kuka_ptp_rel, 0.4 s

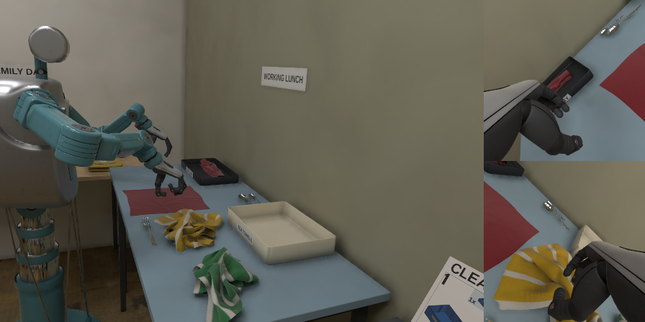R joints 72 70 -83 127 40 -65 68, 451 -285 105, 0 0 -100, 100 -1 0, 14, tips 17 25 107, 18 65 108, 6 44 74. L joints 36 32 -24 118 26 -96 34, 505 231 134, 0 0 -100, -100 0 0, 46, tips 15 -16 124, 21 -78 126, 4 -77 125. Torso joints 344. Base. Camera 197 -1504 551, 38 89 -24, 93 -37 5

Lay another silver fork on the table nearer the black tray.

R: PTP_REL {A1 -5.69, A2 8.39, A3 -1.86, A4 6.03, A5 -6.73, A6 5.05, A7 3.09}
R: GRIP(9.6)
R: SET_thumb({thumb_x 0.4, thumb_y 1.5, thumb_z -1.4})
R: SET_index({index_x 0.2, index_y -3.1, index_z -1.9})
L: GRIP(46.1)
